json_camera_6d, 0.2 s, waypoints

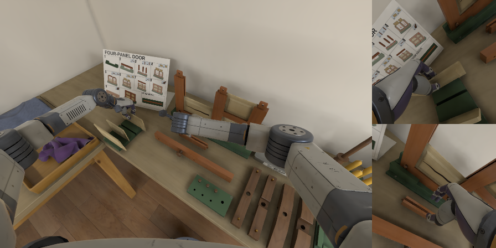R 33 33 768, 3 59 81, 53 -69 48, 42, tips 15 19 124, 23 76 126, 5 76 126, -10 41 66, -21 39 60. L -292 -42 835, 0 64 77, -56 64 -53, 5, tips 16 -37 125, 22 -57 127, 5 -56 126, -10 -40 66, -22 -39 59. Base. Head 4 50. Camera 697, 0 -64 -77
{"right": {"position": [0.033, 0.033, 0.768], "rotation": [-0.846, -0.415, 0.334, 0.532, -0.695, 0.484], "gripper": 0.042, "thumb": [0.015, 0.019, 0.124], "index": [0.023, 0.076, 0.126], "middle": [0.005, 0.076, 0.126], "ring": [-0.010, 0.041, 0.066], "little": [-0.021, 0.039, 0.060]}, "left": {"position": [-0.292, -0.042, 0.835], "rotation": [0.830, 0.425, -0.362, -0.558, 0.637, -0.532], "gripper": 0.005, "thumb": [0.016, -0.037, 0.125], "index": [0.022, -0.057, 0.127], "middle": [0.005, -0.056, 0.126], "ring": [-0.010, -0.040, 0.066], "little": [-0.022, -0.039, 0.059]}, "base": [0.000, 0.000, 0.000], "head": [0.071, 0.874]}

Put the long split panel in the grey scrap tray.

{"right": {"position": [0.037, -0.016, 0.740], "rotation": [-0.846, -0.417, 0.332, 0.532, -0.699, 0.477], "gripper": 0.039, "thumb": [0.015, 0.020, 0.124], "index": [0.024, 0.074, 0.126], "middle": [0.006, 0.073, 0.126], "ring": [-0.010, 0.041, 0.066], "little": [-0.021, 0.039, 0.060]}, "left": {"position": [-0.292, -0.041, 0.837], "rotation": [0.825, 0.430, -0.366, -0.565, 0.635, -0.527], "gripper": 0.000, "thumb": [0.016, -0.061, 0.115], "index": [0.021, -0.047, 0.122], "middle": [0.005, -0.044, 0.120], "ring": [-0.010, -0.040, 0.065], "little": [-0.020, -0.039, 0.059]}, "base": [0.000, 0.000, 0.000], "head": [0.071, 0.874]}
